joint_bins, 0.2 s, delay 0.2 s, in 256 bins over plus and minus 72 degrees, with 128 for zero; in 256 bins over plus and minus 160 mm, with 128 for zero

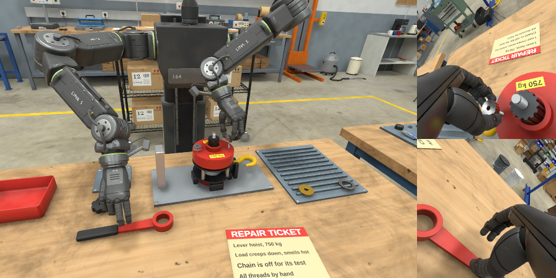R joints 96 47 -123 90 57 -38 65, 615 -258 62, 0 0 -100, 100 3 0, 36, tips 13 15 104, 20 64 106, 5 64 105, -8 34 55, -18 33 50. L joints 121 12 -125 118 75 -77 135, 462 47 161, 1 0 -100, -86 -50 -1, 17, tips 13 -23 104, 21 -52 106, 5 -54 105, -8 -36 47, -18 -35 43. Torso joints 705. Base. Camera 1068 -187 508, -84 24 -49, 25 97 4

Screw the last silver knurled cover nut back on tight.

125 127 128 127 125 129 131 115 128 128 128 128 128 128 128 128 128 128 128 128 128 128 128 127 128 128 127 128 129 128 8 128 128 128 128 128 128 128 128 128 128 128 128 128 128 128 128 128 128 128
